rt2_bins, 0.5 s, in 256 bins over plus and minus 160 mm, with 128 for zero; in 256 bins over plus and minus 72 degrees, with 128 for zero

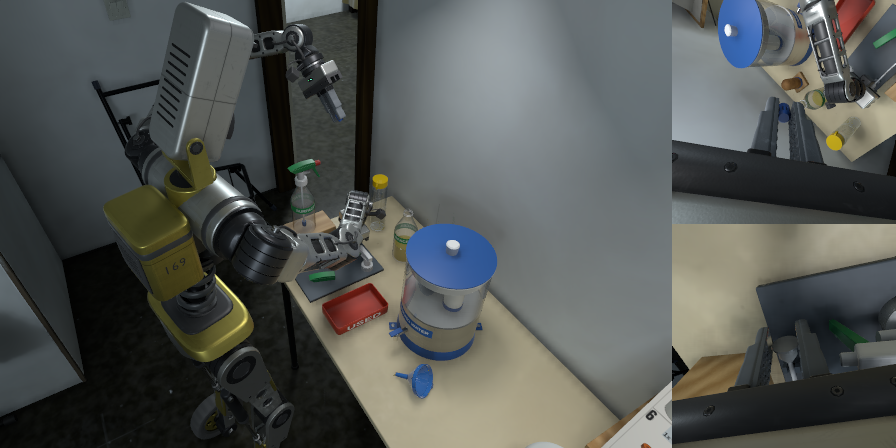R 513 23 28, 4 17 -99, -22 -96 -17, 25. L 463 25 518, 4 -64 -76, -8 76 -65, 12. Base. Camera -265 -782 1151, 49 55 -68, 74 -67 -1

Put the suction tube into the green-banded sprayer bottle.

0 129 127 160 129 128 127 203 128 128 128 128 128 128 238 128 128 128
